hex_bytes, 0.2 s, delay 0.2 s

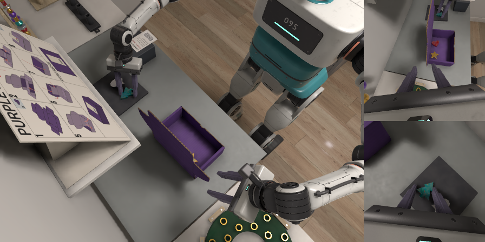R -232 941 561, -6 94 -33, -99 0 17, 52. L 100 750 140, -46 84 29, 51 -2 86, 50. Base. Camera 1767, 0 91 41, 100 0 0

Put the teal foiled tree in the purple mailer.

8667FF6E38008008009BB8008008008008008009B9800800800
